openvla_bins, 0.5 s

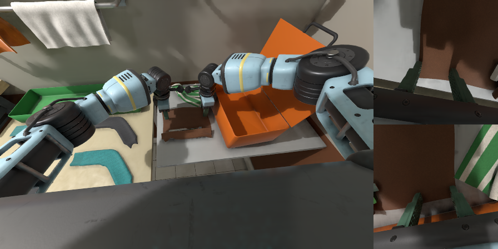R 90 -76 656, 1 54 84, -14 -83 54, 51. L -105 -61 647, 0 54 84, 13 84 -53, 51. Base. Head -6 57. Camera 1309, 0 -54 -84

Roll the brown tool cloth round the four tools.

128 131 132 128 128 128 118 128 131 132 128 128 128 118 128 128 128 128 128
